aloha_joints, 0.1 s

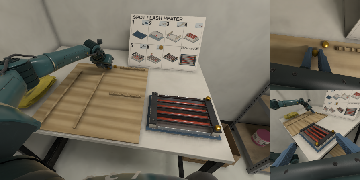R joints 17 33 17 109 -78 93 -47, 436 -244 195, 29 91 -31, 95 -30 0, 110. L joints 68 54 -73 61 -112 49 22, 652 473 30, 57 9 -82, 18 -98 2, 17. Torso joints 338. Base. Camera 105 36 472, 66 31 -68, 43 -90 0
[1.185, 0.938, -1.283, 1.070, -1.955, 0.853, 0.380, 0.15, 0.295, 0.569, 0.304, 1.895, -1.369, 1.624, -0.822, 1.00, 0.338, 0.000, 0.000, 0.000]

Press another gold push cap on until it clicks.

[1.248, 0.971, -1.282, 1.130, -1.937, 0.927, 0.374, 0.00, 0.295, 0.569, 0.304, 1.895, -1.369, 1.624, -0.821, 1.00, 0.338, 0.000, 0.000, 0.000]
